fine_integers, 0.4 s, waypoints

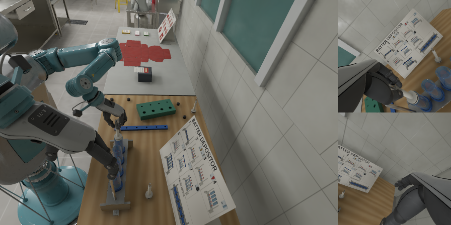R 553 -250 542, 0 0 -100, 100 0 0, 96, tips 15 -12 123, 21 106 124, 4 106 125. L 466 83 261, 1 2 -100, -96 -27 -2, 5, tips 15 -35 124, 24 -54 125, 6 -57 125. Base. Camera 707 -406 856, -4 73 -69, 98 16 11
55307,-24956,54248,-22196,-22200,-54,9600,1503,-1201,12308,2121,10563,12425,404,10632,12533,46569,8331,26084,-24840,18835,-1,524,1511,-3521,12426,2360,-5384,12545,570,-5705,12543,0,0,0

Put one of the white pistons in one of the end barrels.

55303,-24958,54252,-22196,-22199,-56,9600,1500,-1198,12309,2123,10560,12426,402,10630,12534,46589,8326,25344,-24837,18838,-18,0,1532,-4221,12227,2272,-5056,12424,560,-5212,12337,-5,0,0
